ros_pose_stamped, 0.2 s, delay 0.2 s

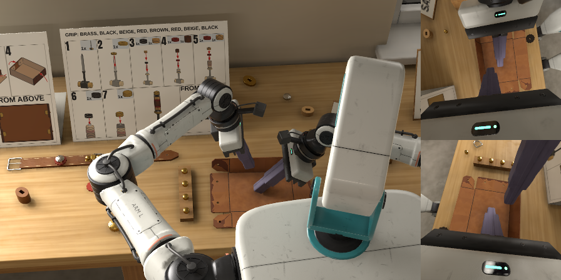R 480 35 20, 7 57 -82, 99 -11 0, 0. L 516 59 76, -3 -31 -95, -99 12 -1, 0. Base. Camera -490 271 1407, 63 -7 -77, -14 -99 -2
right_pose: {position: {x: 0.4799, y: 0.0347, z: 0.0196}, orientation: {x: -0.709, y: -0.637, z: -0.226, w: 0.200}}
right_gripper: {position: 0.0000}
left_pose: {position: {x: 0.5163, y: 0.0591, z: 0.0759}, orientation: {x: 0.655, y: -0.739, z: 0.107, w: 0.114}}
left_gripper: {position: 0.0000}
base: {forward: 0.0000, left: 0.0000, turn_left: 0.000}

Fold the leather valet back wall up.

right_pose: {position: {x: 0.4827, y: 0.0340, z: 0.0217}, orientation: {x: -0.713, y: -0.634, z: -0.224, w: 0.200}}
right_gripper: {position: 0.0415}
left_pose: {position: {x: 0.4425, y: 0.1079, z: 0.0782}, orientation: {x: 0.661, y: -0.744, z: 0.061, w: 0.071}}
